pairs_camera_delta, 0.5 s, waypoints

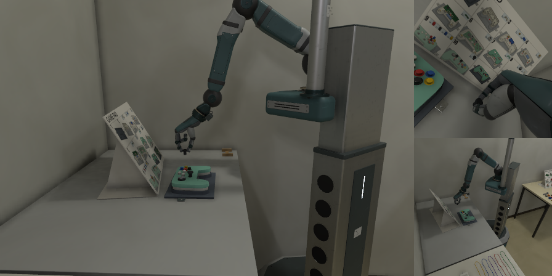R -91 45 1186, 1 97 24, -100 -1 6, 5, tips 16 32 124, 15 61 125, 6 44 63. Base. Camera 1178, -1 -97 -23

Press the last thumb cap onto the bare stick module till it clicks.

position x=+26 y=+17 z=-119 rotation rx=-0.4 ry=-12.8 rz=-3.0 grip=-5 thumb thumb_x=+2 thumb_y=+17 thumb_z=-5 index index_x=+3 index_y=-17 index_z=-6 middle middle_x=+0 middle_y=+0 middle_z=+0 | base forward=+0 left=+0 turn_left=+0.0
